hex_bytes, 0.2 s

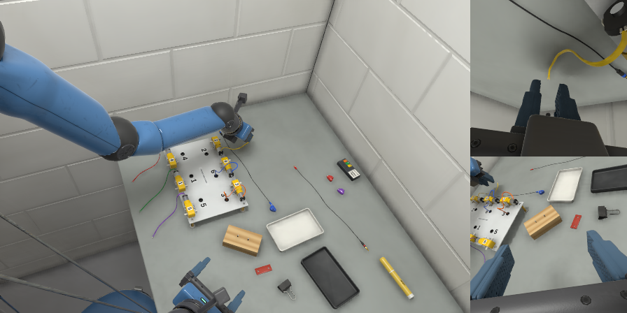R 33 821 283, 44 55 71, 76 20 -62, 94. L 107 927 805, 38 82 42, -80 7 60, 22. Base. Camera 983, 6 79 61, 100 -8 0

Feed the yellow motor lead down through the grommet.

8008008008008008000008567FB8697DF7A690EC41800800800
